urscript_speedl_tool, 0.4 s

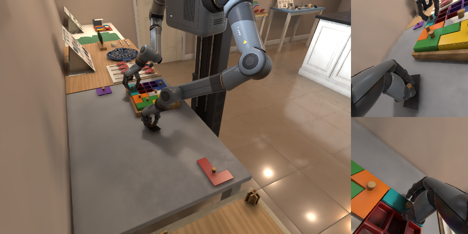R -259 600 1092, -4 100 -2, -93 -4 -37, 32, tips 17 22 124, 26 70 125, 6 71 125, -13 40 66. L -117 642 791, 0 100 0, 96 0 -29, 6, tips 16 -35 124, 24 -57 126, 6 -58 125, -13 -40 62. Base. Camera 674, 0 61 80, 100 0 0

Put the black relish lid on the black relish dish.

speedl(in_tool([-0.024, 0.035, -0.074, 0.01, 0.00, 0.15]), a=5) # right
rq_move(170) # right
set_thumb([0.000, 0.000, 0.000]) # right
set_index([0.000, 0.000, 0.000]) # right
set_middle([0.000, 0.000, 0.000]) # right
set_ring([0.000, 0.000, 0.000]) # right
speedl(in_tool([0.020, 0.000, -0.113, 0.00, 0.01, 0.02]), a=5) # left
rq_move(255) # left
set_thumb([0.000, 0.000, 0.000]) # left
set_index([0.000, 0.000, 0.000]) # left
set_middle([0.000, 0.000, 0.000]) # left
set_ring([0.000, 0.000, -0.008]) # left
set_base([0.000, 0.000, 0.000])
